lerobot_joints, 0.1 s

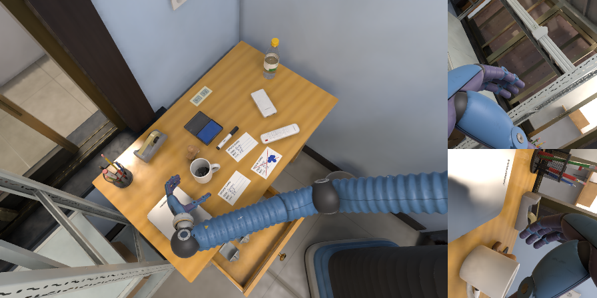R joints 42 12 -23 67 -40 -100 8, 836 -425 857, -45 -72 -52, 87 -49 -7, 115, tips 15 -23 140, 23 107 142, 6 107 142, -11 108 137. L joints 18 14 -15 119 33 -34 91, 722 56 1136, 36 -92 17, -93 -36 4, 116, tips 15 27 139, 23 -111 142, 6 -111 142, -11 -111 137. Torso joints 439. Camera 698 -185 1788, 1 -38 -92, -100 8 -4
{"right_j1.pos": 41.9, "right_j2.pos": 12.2, "right_j3.pos": -22.6, "right_j4.pos": 66.9, "right_j5.pos": -39.7, "right_j6.pos": -100.2, "right_j7.pos": 7.8, "right_grip.pos": 99, "right_thumb_x.pos": 15.0, "right_thumb_y.pos": -23.5, "right_thumb_z.pos": 139.9, "right_index_x.pos": 23.0, "right_index_y.pos": 106.9, "right_index_z.pos": 142.4, "right_middle_x.pos": 6.0, "right_middle_y.pos": 106.7, "right_middle_z.pos": 142.1, "right_ring_x.pos": -10.5, "right_ring_y.pos": 107.6, "right_ring_z.pos": 137.5, "left_j1.pos": 17.6, "left_j2.pos": 14.5, "left_j3.pos": -14.6, "left_j4.pos": 119.2, "left_j5.pos": 32.5, "left_j6.pos": -34.0, "left_j7.pos": 90.9, "left_grip.pos": 100, "left_thumb_x.pos": 15.1, "left_thumb_y.pos": 26.8, "left_thumb_z.pos": 138.8, "left_index_x.pos": 23.1, "left_index_y.pos": -110.9, "left_index_z.pos": 142.2, "left_middle_x.pos": 6.0, "left_middle_y.pos": -110.8, "left_middle_z.pos": 142.1, "left_ring_x.pos": -10.6, "left_ring_y.pos": -111.5, "left_ring_z.pos": 137.5, "t1.pos": 439.2}

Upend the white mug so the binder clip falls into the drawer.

{"right_j1.pos": 41.6, "right_j2.pos": 12.6, "right_j3.pos": -22.9, "right_j4.pos": 66.6, "right_j5.pos": -39.9, "right_j6.pos": -100.2, "right_j7.pos": 7.4, "right_grip.pos": 99, "right_thumb_x.pos": 15.1, "right_thumb_y.pos": -23.3, "right_thumb_z.pos": 139.8, "right_index_x.pos": 23.0, "right_index_y.pos": 106.8, "right_index_z.pos": 142.5, "right_middle_x.pos": 6.0, "right_middle_y.pos": 107.4, "right_middle_z.pos": 142.1, "right_ring_x.pos": -10.6, "right_ring_y.pos": 107.5, "right_ring_z.pos": 137.5, "left_j1.pos": 17.6, "left_j2.pos": 14.5, "left_j3.pos": -14.6, "left_j4.pos": 119.2, "left_j5.pos": 32.6, "left_j6.pos": -34.0, "left_j7.pos": 90.9, "left_grip.pos": 100, "left_thumb_x.pos": 15.0, "left_thumb_y.pos": 26.8, "left_thumb_z.pos": 138.8, "left_index_x.pos": 23.1, "left_index_y.pos": -110.9, "left_index_z.pos": 142.2, "left_middle_x.pos": 6.0, "left_middle_y.pos": -110.8, "left_middle_z.pos": 142.1, "left_ring_x.pos": -10.6, "left_ring_y.pos": -111.5, "left_ring_z.pos": 137.5, "t1.pos": 439.3}
